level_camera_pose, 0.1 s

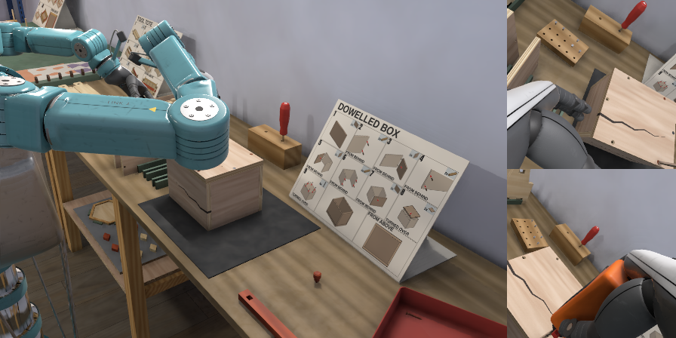R -122 441 1065, -2 100 6, 63 -4 77, 34, tips 27 22 124, 20 72 125, 4 69 123. L -263 485 1212, 54 44 -72, -35 -66 -66, 96, tips 15 12 123, 21 -106 124, 4 -106 125. Base. Camera 739, 1 48 88, 100 -1 0
R469610516498600506563496577034t500500500i500500500m500500500 L434621553554544428465434434096t500500500i500500500m500500500 B500500500

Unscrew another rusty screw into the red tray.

R469612516498600506563497578019t498536486i501475492m500491497 Lt500500501m500499500
